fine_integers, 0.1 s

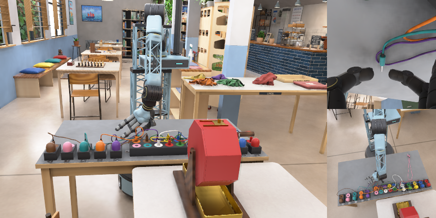R 638 -258 36, -39 -17 -91, 31 -95 4, 29, tips 0 -28 158, 30 118 162, 0 25 160, -30 124 157. Base. Camera 1984 -549 614, -91 29 -31, 30 95 4
63829,-25751,3564,29265,4552,-6393,2912,0,-2769,15777,3034,11840,16247,0,2472,16001,-3034,12419,15727,0,0,0

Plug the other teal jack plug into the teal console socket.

65271,-25751,2746,29301,4427,-6406,2886,0,-2720,15810,3034,12440,15647,0,2467,16019,-3034,12421,15776,15,0,-2
